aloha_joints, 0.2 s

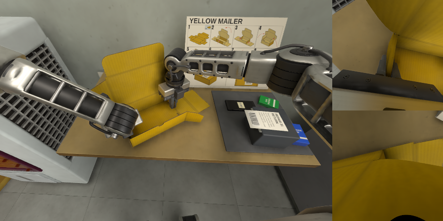R joints 80 20 -96 76 -97 78 -148, 504 -79 16, 1 1 -100, 42 -91 0, 2. L joints 99 19 -128 120 -129 78 -43, 413 122 26, 51 23 -83, 42 -91 0, 9. Torso joints 459. Base. Head -6 50. Camera 115 -8 448, 64 -7 -76, -11 -99 0
[1.731, 0.340, -2.243, 2.095, -2.245, 1.363, -0.750, 0.09, 1.395, 0.349, -1.667, 1.318, -1.697, 1.368, -2.583, 0.02, 0.459, 0.000, 0.000, 0.000, -0.106, 0.873]

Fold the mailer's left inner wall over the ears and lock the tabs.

[1.743, 0.347, -2.246, 2.116, -2.257, 1.380, -0.739, 0.06, 1.370, 0.340, -1.682, 1.296, -1.702, 1.356, -2.594, 0.00, 0.458, 0.000, 0.000, 0.000, -0.107, 0.872]
